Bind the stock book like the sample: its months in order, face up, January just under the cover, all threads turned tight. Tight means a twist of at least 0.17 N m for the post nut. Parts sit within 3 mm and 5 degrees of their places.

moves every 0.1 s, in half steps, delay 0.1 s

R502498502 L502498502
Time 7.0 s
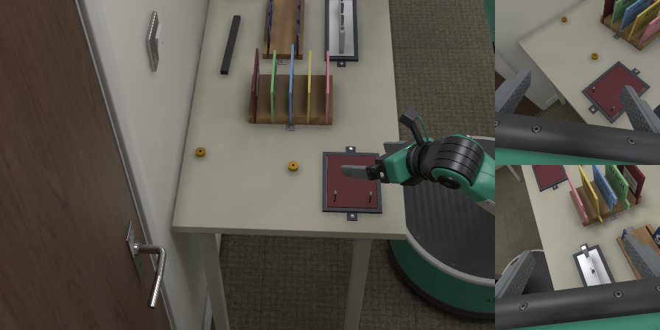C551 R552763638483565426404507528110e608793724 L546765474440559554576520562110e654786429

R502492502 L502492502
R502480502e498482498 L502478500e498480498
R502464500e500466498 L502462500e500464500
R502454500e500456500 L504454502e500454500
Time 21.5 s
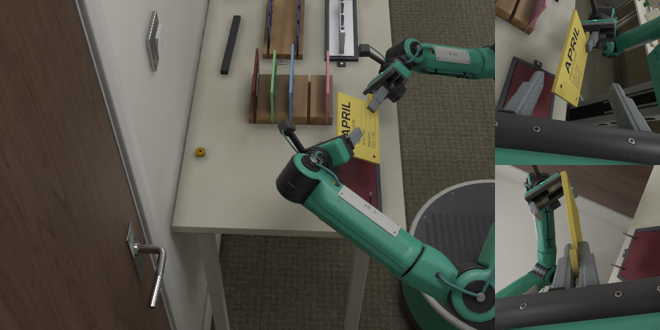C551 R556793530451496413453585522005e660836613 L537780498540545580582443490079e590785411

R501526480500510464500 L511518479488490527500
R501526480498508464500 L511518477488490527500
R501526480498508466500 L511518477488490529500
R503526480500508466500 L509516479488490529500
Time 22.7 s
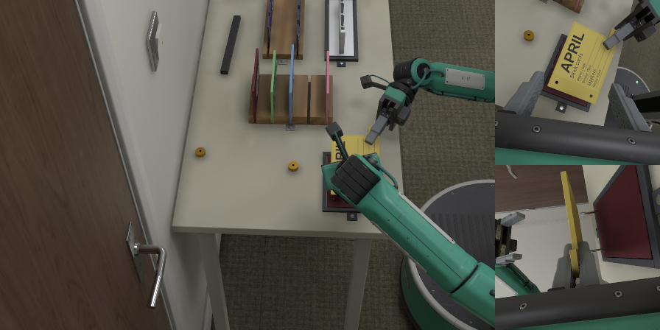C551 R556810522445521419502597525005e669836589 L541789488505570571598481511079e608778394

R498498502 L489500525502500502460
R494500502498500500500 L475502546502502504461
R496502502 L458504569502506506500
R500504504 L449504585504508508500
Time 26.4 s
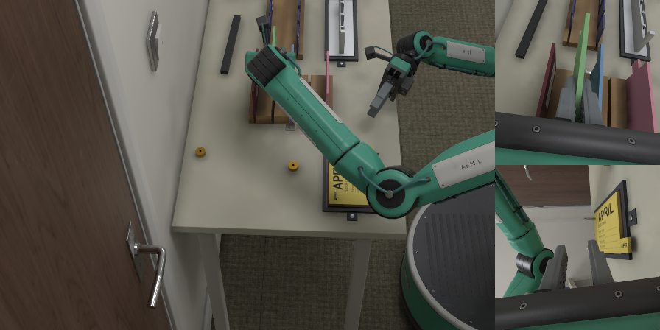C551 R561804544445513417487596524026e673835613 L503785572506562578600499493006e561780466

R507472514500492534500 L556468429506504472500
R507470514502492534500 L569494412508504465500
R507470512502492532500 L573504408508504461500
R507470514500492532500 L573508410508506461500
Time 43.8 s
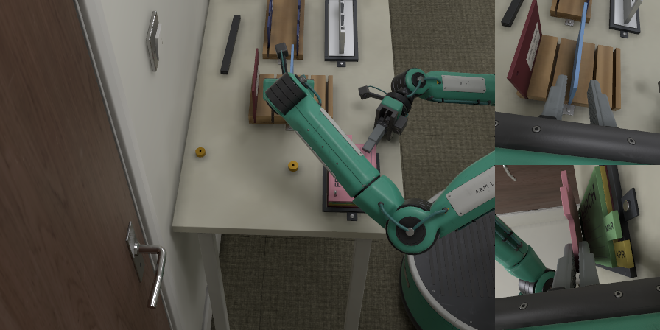C551 R555818522445517418501598520005e673835588 L513798557506564576600500493026e571794454

hold
L502500500
R502498500500500500510 L502502504
R502498500500500500508 L503512518
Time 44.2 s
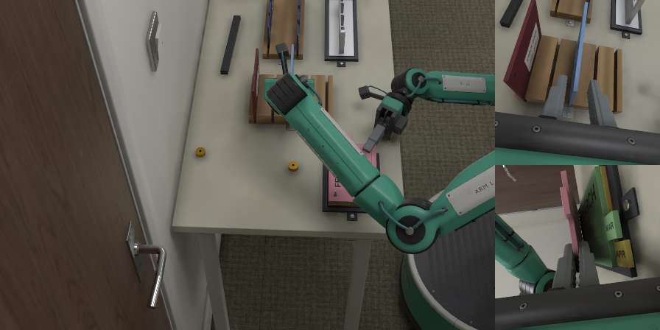C551 R555818522445517418501598520005e673835588 L513799558505564576600500493026e571795454

R502498502500500500512 L506526534e504514530
L507536546
R502498502500500500519 L505540550
R502498500 L505538546
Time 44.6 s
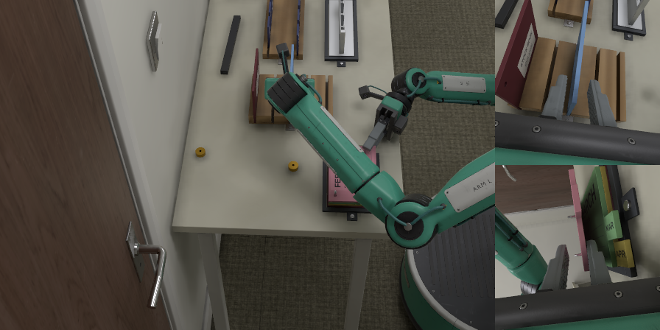C551 R555818522445518418502598520023e673835588 L513804565506564577600500493026e572797459

R502498502 L504532538500500500474
R503498520 L503518522
R504498540
R505498554 L502500502
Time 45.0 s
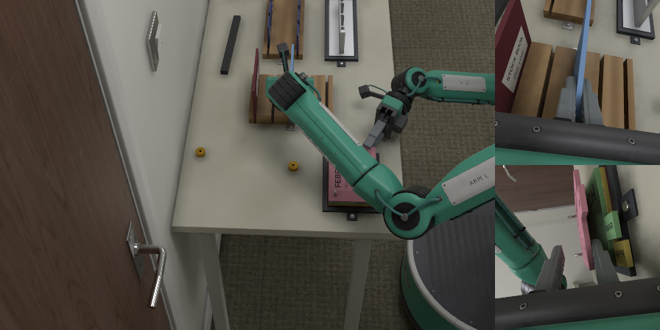C551 R555818525445518419502598520033e673835591 L514811572506564576600500493005e573799465

R506494562 L502496502
R513472557 L502472500
R521448547498500504492 L502442500
R522438533501498512500 L502412498
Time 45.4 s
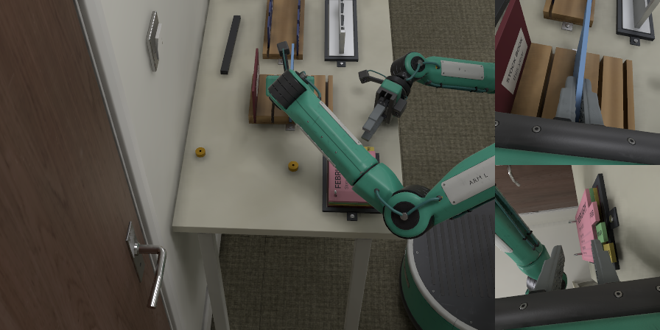C551 R557815536445518418502598520033e674835598 L514809573506564576600500493006e572798465

R519440525501496522500 L504396498e472462506
R511452519502494528500 L504388496e470458508
R507466518502494532500 L509394489502500496500
R505472518502494532500 L526428458503502482500
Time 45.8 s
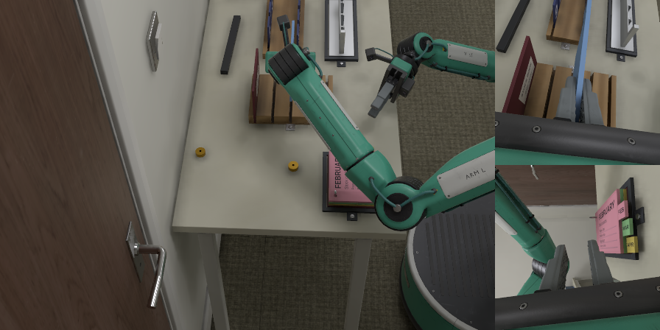C551 R561804542445510417487597521025e675835605 L514788572505564576600500493006e566790466

R505472516502494532500 L544466427506504470500
R505472514504494532500e492498531 L553490413508504463500
R507474514504492532500e491496527 L555502411508504463500
R507474516502492532500e491496525 L553508411508506463500
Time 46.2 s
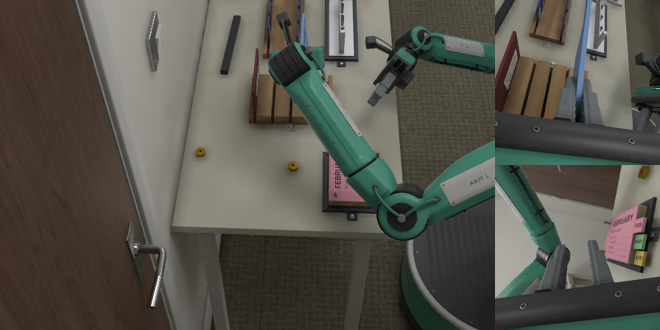C551 R562798546448499415464591521025e674835613 L522778559518560578598481491006e567790457

R507474518502494532500e489498523 L553510411508506461500
R507474518502494532500e489500519 L553508411506504462500
R507474516502494532500e487500513 L555506411506504462500
R505478514501494526500e488500507 L553506409508506461500
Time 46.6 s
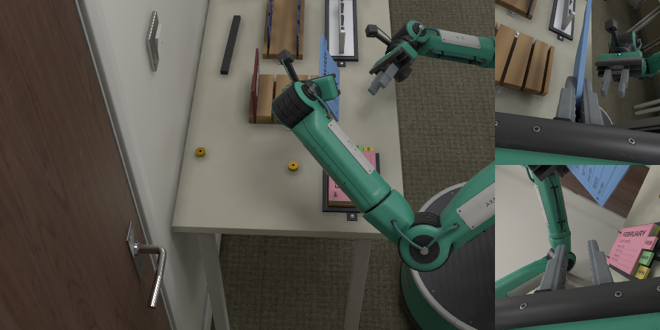C551 R563792550454489412442579520025e672834618 L533780540536548580589456487006e577797444

R505484510501496518500e490500503 L551508411508506463500
R504492504501498510500 L544506425506504468500
L535504444505504476500
R502498502 L520502471501502486500
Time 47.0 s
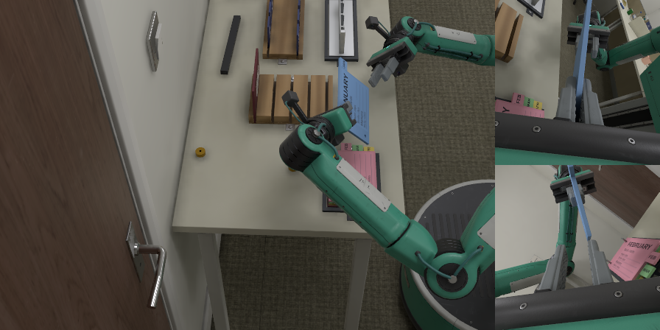C551 R564789552459484410431569519025e671834620 L543781522549533581574435482006e588802432

hold
L502500500
hold
R500498496
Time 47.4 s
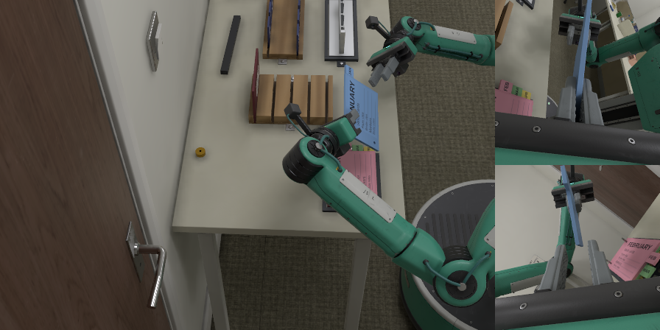C551 R563789552459483410430569519025e671834620 L545782518551529581570431481006e590802429

R493496480
R486494465500500502500
R479490451
R477490445 L502498502502500500500
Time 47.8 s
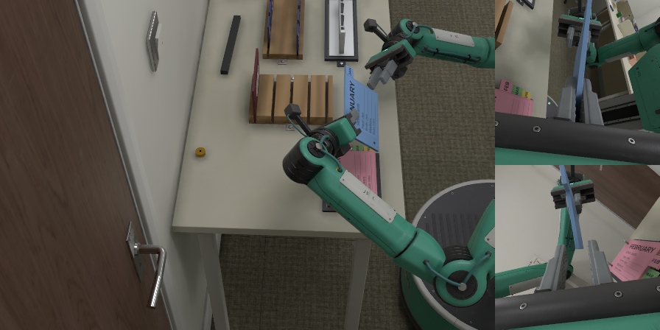C551 R562789548459483410430569519025e668835617 L545782518551529581570431481006e590802429

R479490449498500502500
R484492459
R493494476
hold
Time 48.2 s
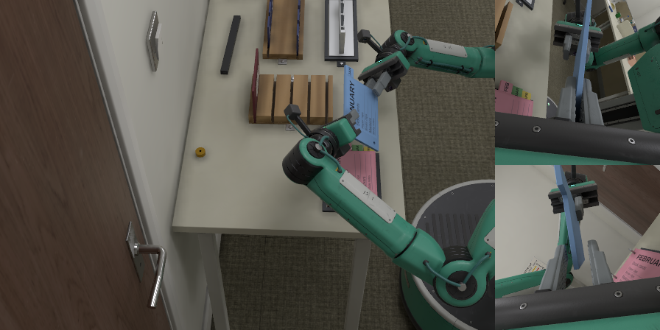C551 R557787537459482411429568518025e661836611 L545782518551528581570431480006e590803429

hold
R502498502500500500474
L502498500
hold
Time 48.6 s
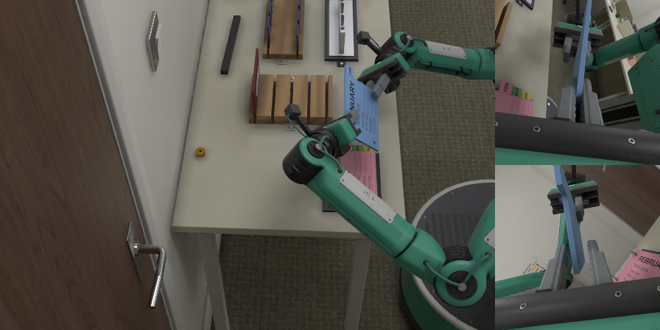C551 R556787536459482411429568519015e660836610 L545782518551528581570431480006e590803429

hold
L504496502500502500524
hold
hold
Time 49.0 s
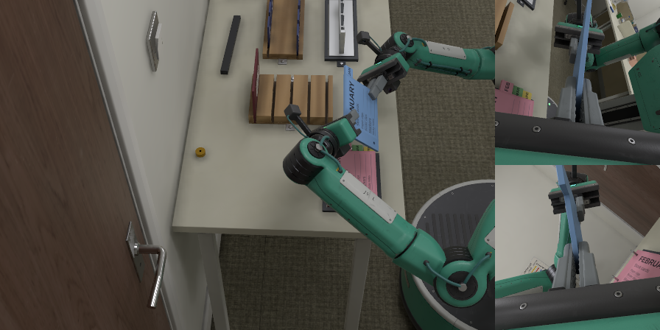C551 R557786536459482410429568518005e660836610 L545782518551529581570431481007e590802429

R502498502
L500498498500500500540
L491494482500500500540
R502498500500502498500 L480486465500500500529
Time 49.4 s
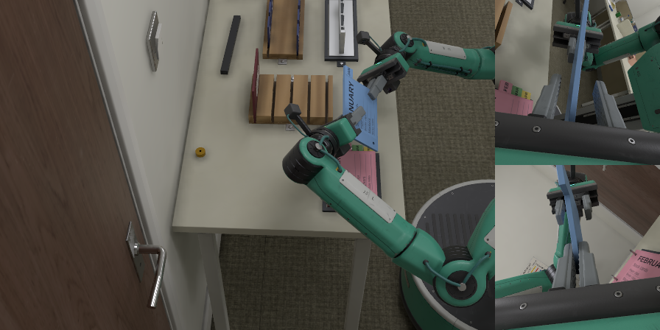C551 R556787536459482410429568519005e660836610 L545781518551529581570431480050e590802429

R502506496500502492500 L467480446498498502500
R501514490497504484500 L462478432498498506500
R499520484497506474500e514502473 L474490435493496514500
R501524480496506468500e514502467 L491504450487492523500
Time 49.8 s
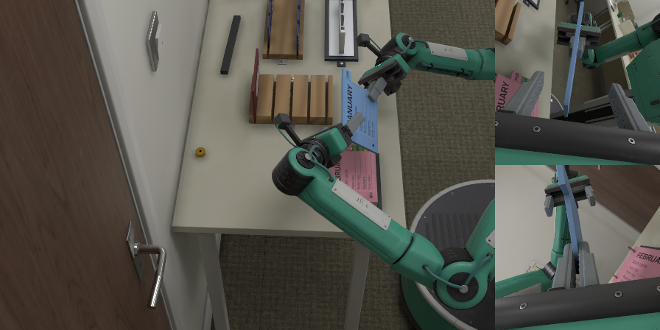C551 R556789535456485411434573520005e661836609 L539778506550530581571432481079e588798425

R503528480496506466500e516502465 L502512466486490527500
R501528480496506464500e516500461 L509516475486490529500
R499528482496506464500e513498455 L511518479486492529500e528498472
R501530482496506464500e513498453 L511518479486492527500
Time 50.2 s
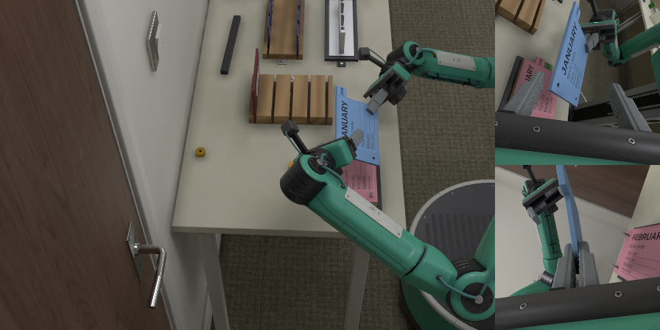C551 R556795530450494414456588520005e665836601 L538781498537546580584445493079e593794417

R501530480496506464500 L509518479488490527500
R501530480498506466500 L509518477488490527500
R503530480498506466500 L511516477486490529500
R503532482496506466500 L509514479486490527500
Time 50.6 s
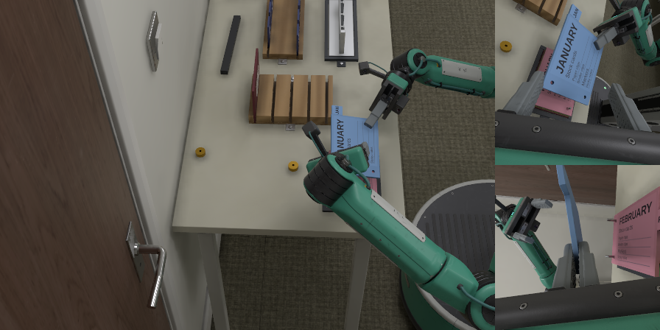C551 R555802526446507416482596519005e668836591 L539785493521560577593463503079e600794410

R503540486497506476500 L509512483489494521500
R502546494499502488500 L505508488491496517500
R502530500500500496500 L504502494
hold
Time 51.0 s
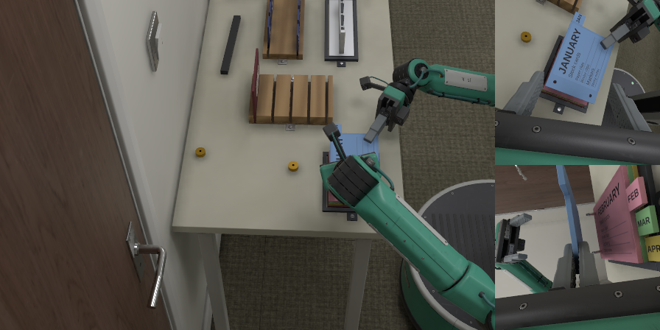C551 R555810522445516418501598518005e672835584 L541788488506569572597480511079e607792404

R502500502 L502500502500500500500
R502498500500500500500
L502498502
hold
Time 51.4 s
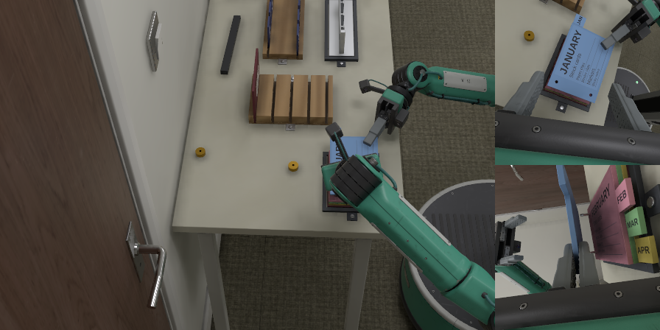C551 R555812522445516418501598518005e672835584 L541788488505570572598481511079e607792403

hold
hold
R500496504
hold
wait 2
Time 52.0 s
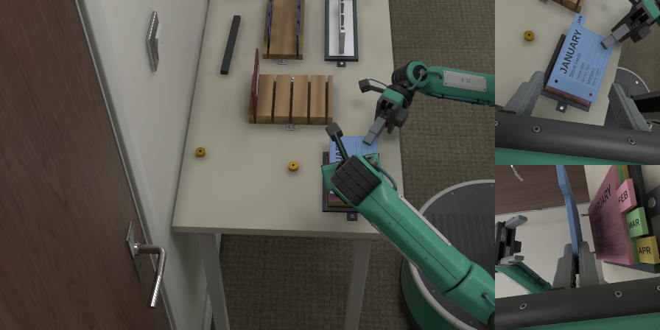C551 R555812523445516418501598518005e672835584 L541788488505570572598481511079e607792404

R500502500498502500500 L485500525502500502460
R500506500 L465502550502502504460
R500508502 L446504573504506506460
R500508502 L435504586504506508469
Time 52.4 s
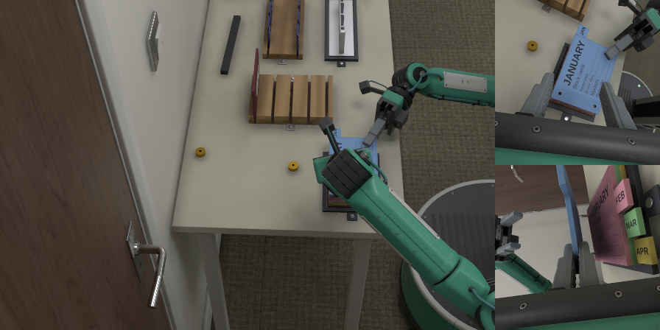C551 R555813522444516418502598518005e672835584 L535789495505569573598483510046e603794408

R502508502 L431504590505506510500
R504508502 L431504590505506510500
R504512502 L431504592506506508500e437506588
R502514502 L431504592506506508500e441502590
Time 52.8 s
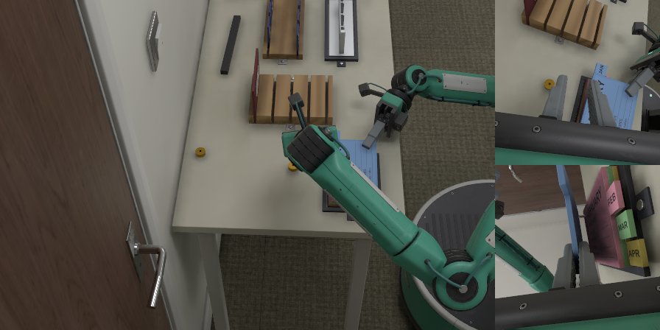C551 R555815522444515418502598518005e673835585 L518791517505565575599489503025e584796429

R502510502 L431506592505506510500e445492587
L431506590505506510500e447484585
L431504590507506510500e449480587
L431506592507506510500e451476591
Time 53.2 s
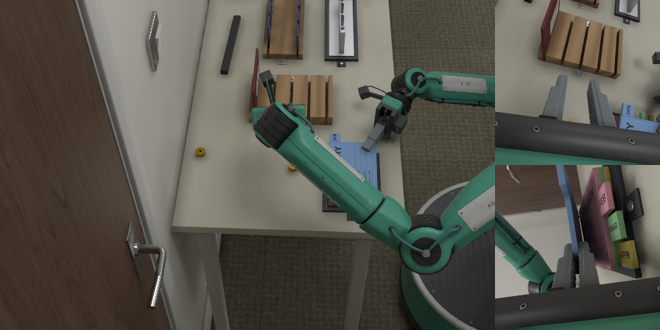C551 R555817522444516418502598518005e674834586 L505792534506563577600494498025e575794443

L435510594504506508500e455470593
L443514591504504508500e463470590
L464524578502502506500
L487530561
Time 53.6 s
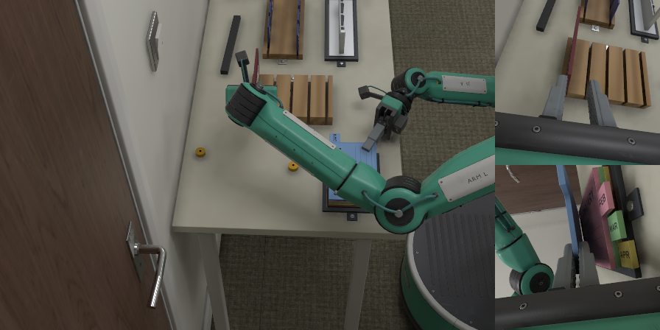C551 R555817522444516418502598518005e674834585 L491795553506561579600499493025e565788463

L500520532
hold
hold
hold
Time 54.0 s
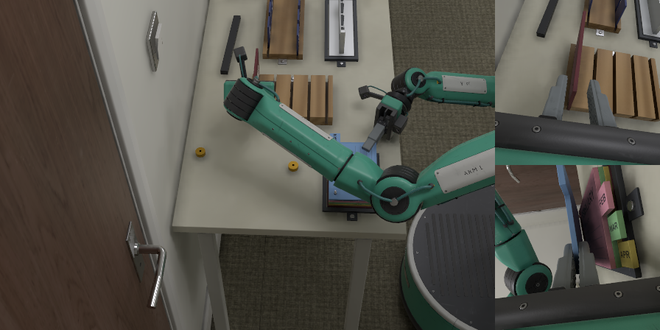C551 R555817522444516418502598518005e674834585 L491799559506561579600500493025e565788469

R502498502500500502510 L503512518
R502498502500500502515 L504526536
L505536550
R502498500500500500507 L505538552
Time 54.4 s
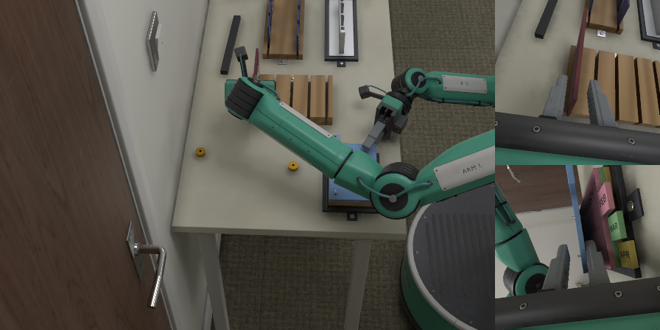C551 R555817523444515418501598518020e674834586 L491804566506561579600500493025e565789474

L505536550
R502498502 L504530542500500502474
R503498518 L503516524
R504498534
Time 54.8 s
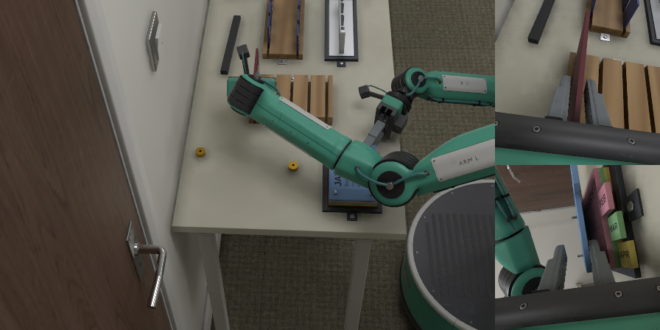C551 R555817523444515418501598518027e674834586 L491810574505560579600500493007e565789479

R505498548
R505496556 L502494500
R509482556 L502472500
R515464549 L502444500
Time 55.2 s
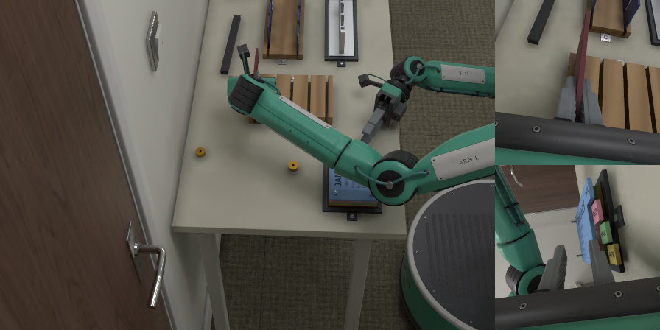C551 R556816534444516418501598518027e675835593 L491810574505561579600500493005e565789480

R520446537500500506500 L502414498e484474501
R521436525501498514500 L504396498
R517446519501496522500 L506390498502500498500
R509464518504494528500 L510396491502500496500
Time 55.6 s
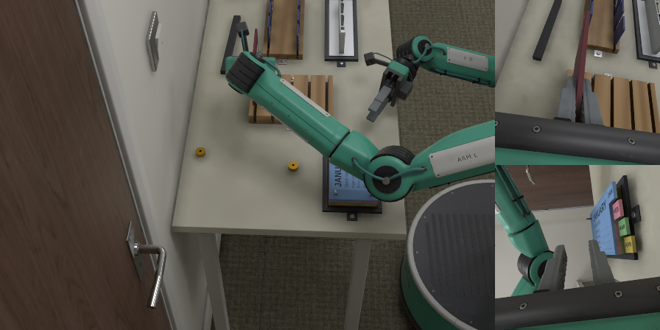C551 R560804542444511418492598519027e676835600 L492788574505560580600500493005e561782479

R505474516504494530500 L532426468503502488500
R505476514502494530500 L559458441505504476500
R507478512502494528500e495498526 L574484424506504470500e525544444
R507476514504494528500 L578500419506504468500
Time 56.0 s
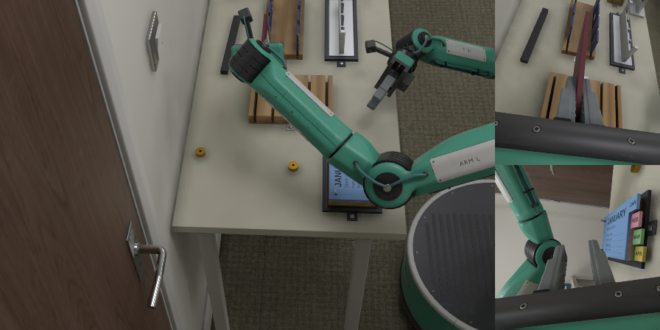C551 R561799545446502416472594520027e675835607 L500778566513558581599488492005e561781473

R505476516504494530500 L580508421506504468500
R505478516504494530500 L578508421506504468500
R507478516504494530500 L580508419506504468500
R507478516502494530500 L580506419506506466500
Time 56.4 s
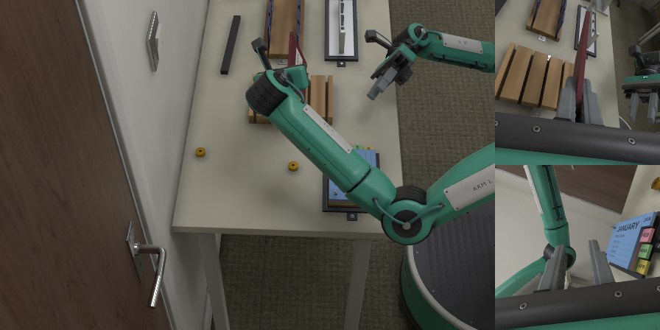C551 R562795548451493413452585521027e674835613 L516779549528549583593466489005e569792459

R507478514502494528500 L578506419508506465500
R507478514503494526500 L578506419508504467500e557544449
R507482512503496522500 L580506419506504468500
R507486510501496516500 L576504424506504468500
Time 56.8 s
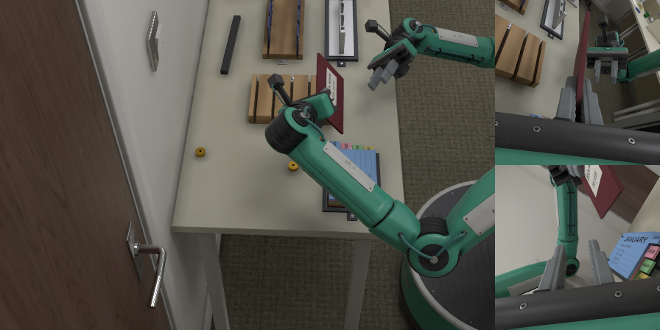C551 R563790551457485411433572520027e672834617 L535780529542535584580442484005e584804443

R504492506501498510500 L564504434504504472500
L549504449505504478500
L528502472
hold
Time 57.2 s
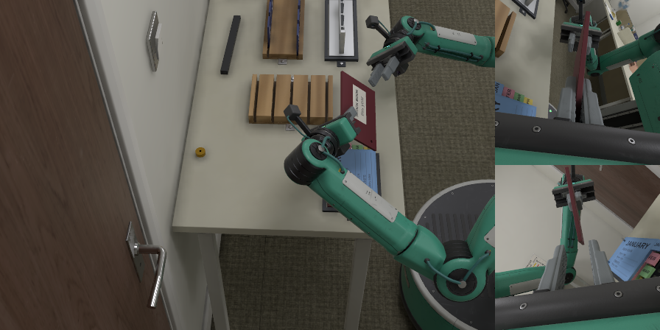C551 R564789552459484410430569519027e671834618 L545781518548526584570431481005e592808435

hold
hold
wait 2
R502500498
hold
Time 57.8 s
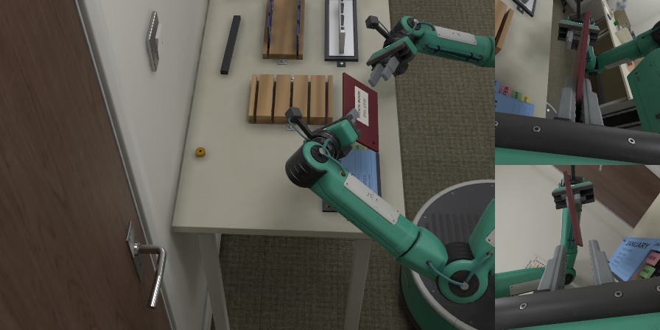C551 R564789552459483410430569519027e671834618 L545781518548525584570431480005e593808435

hold
hold
R495494482
R484492463
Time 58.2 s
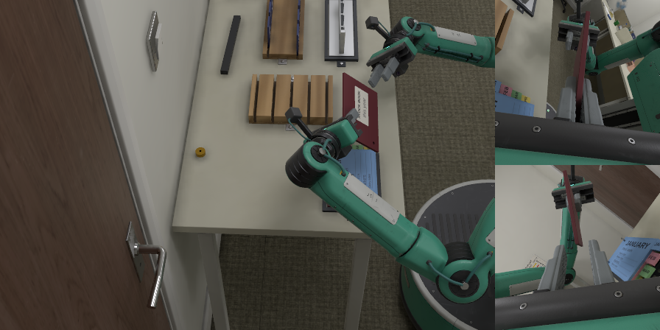C551 R563789550459484410430569519027e670834617 L545781518548525584570431481005e593808435

R477490447e462510462
R475488443500500502500
R479486447
R484490457
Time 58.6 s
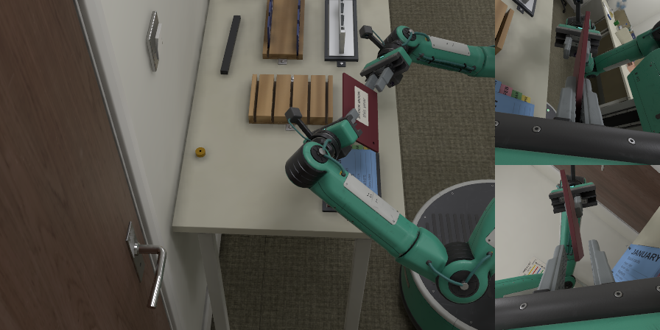C551 R557787539459483410430568519027e662836609 L545781518548525584570431480005e593808435

R491494476
hold
hold
R502500502500500500473
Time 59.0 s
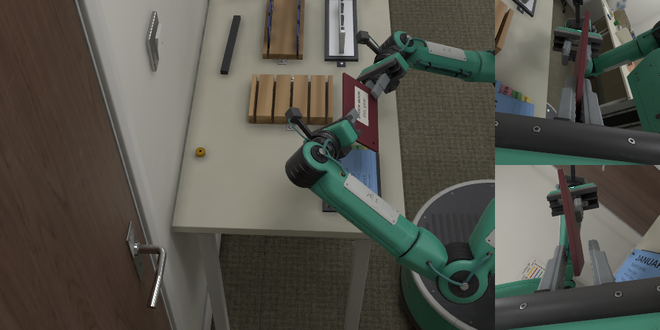C551 R556786536459483410430568519027e660836607 L545781518548525584570431480005e593808435

hold
R502498500
hold
L504496502500502498524
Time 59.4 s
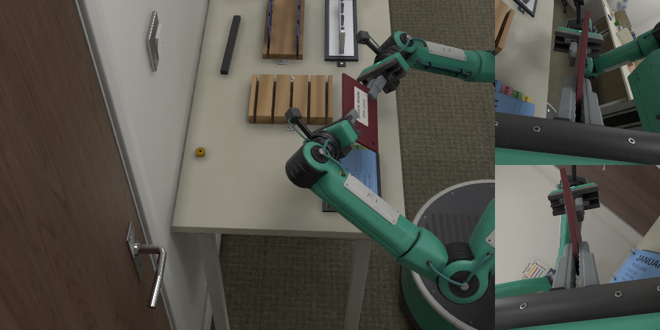C551 R556786535459483410429568519005e660836607 L545781518548526584570431481005e593808434

hold
L504498502500500500500
hold
L500498496500500500540
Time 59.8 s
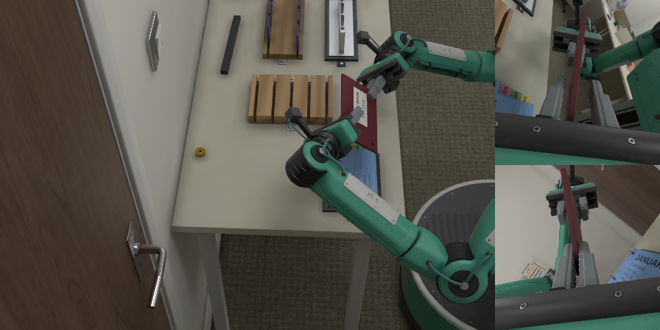C551 R556786536459483410430568520005e660836607 L545781518548525584570431481029e593808435

L491492482500500500540
R502500500498500500500 L480488463500500500530
R502506496498502492500 L469482442500500502500e484468469
R502514492497504484500 L464480428498500506500e483454451
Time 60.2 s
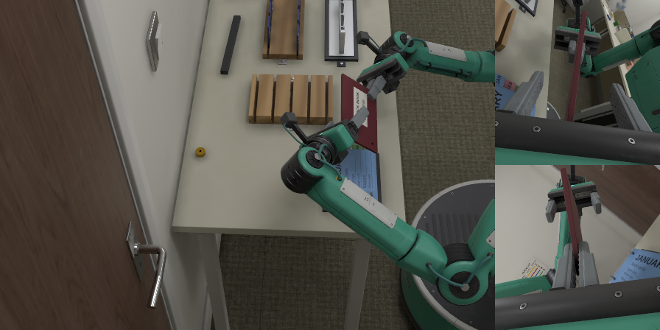C551 R556787535459483411430569519005e660836607 L542780512549525584569431481080e592806433

R501520486497506474500 L476492435491496515500e495460450
R501526482496506468500 L493506452485492523500e510474457
R501528480494506466500 L504512468484492527500
R501528480494506464500 L509516477484492529500
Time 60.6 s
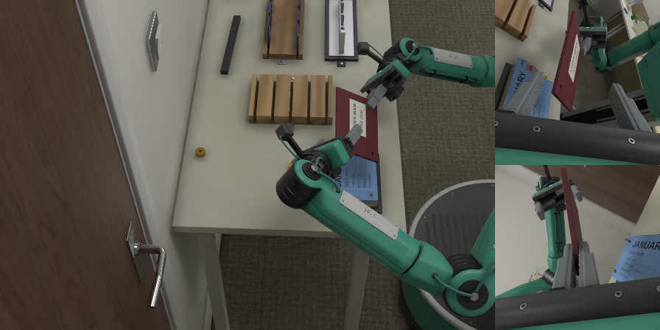C551 R556792532452490413447582520005e663836603 L537779500541537583578439488080e592799422

R501530480496508464500 L511518479484492529500
R501530480496508464500 L509518479486492527500
R501530480496506466500 L509518479486492527500
R501532482496506466500 L509518479484492527500
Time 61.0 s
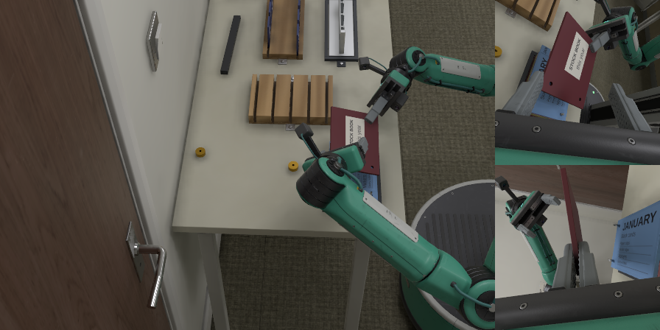C551 R555799527446501416472594519005e668836593 L539784495527554580590456499080e597797415

R501532482496508464500 L511514479484492527500
R503532482496508466500 L511514479484492527500
R503540488497504476500 L507512484487492523500
R504546494497502488500 L505508488491494517500
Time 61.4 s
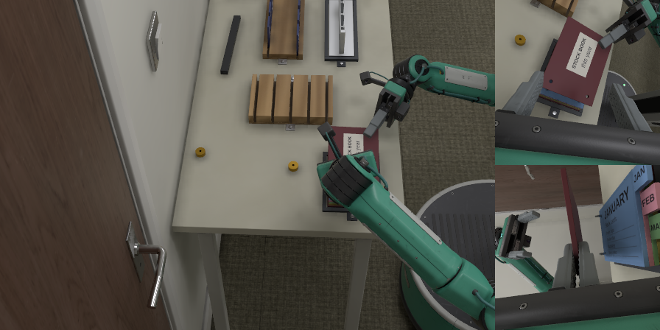C551 R555808522444514418499598517005e672834582 L541788489508568573597478510080e606794406

R502530500 L504502496494498508500
R502510502
R502500502500500500500 L502498502
hold
